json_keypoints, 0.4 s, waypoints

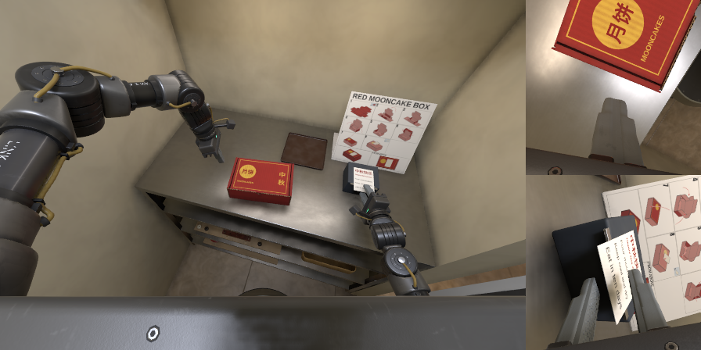R 519 -387 930, 94 -10 -34, 33 -8 94, 30. L 610 155 1012, -3 -21 -98, -100 -2 4, 0. Base. Head 0 54. Camera 123 0 1593, 58 0 -81, 0 -100 0
{"right": {"points": [406.8, -375.0, 970.3, 510.9, -385.0, 906.4, 527.4, -388.9, 953.2]}, "left": {"points": [613.8, 179.7, 1129.2, 599.9, 154.9, 1012.2, 619.9, 155.2, 1011.4]}, "base": [0.0, 0.0, 0.000], "head": [-0.001, 0.950]}

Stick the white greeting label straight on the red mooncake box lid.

{"right": {"points": [407.5, -375.8, 970.0, 516.5, -385.8, 919.8, 523.1, -387.5, 938.6]}, "left": {"points": [613.2, 179.6, 1129.1, 599.8, 154.8, 1012.0, 620.2, 155.1, 1011.4]}, "base": [0.1, 0.0, 0.000], "head": [0.002, 0.949]}
